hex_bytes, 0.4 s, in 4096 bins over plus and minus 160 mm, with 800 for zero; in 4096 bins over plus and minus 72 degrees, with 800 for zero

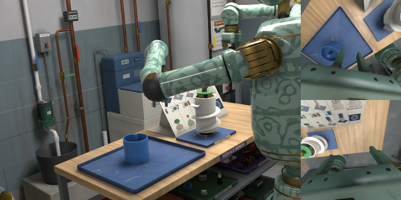R 364 295 1792, 0 100 0, 62 0 78, 110. L 8 405 1469, 0 100 1, 99 0 -13, 37. Base. Camera 613, -2 25 97, 100 8 0

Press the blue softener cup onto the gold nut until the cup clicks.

8007FC7FF8008008000005244E39C37FE7F766CAA1800800800
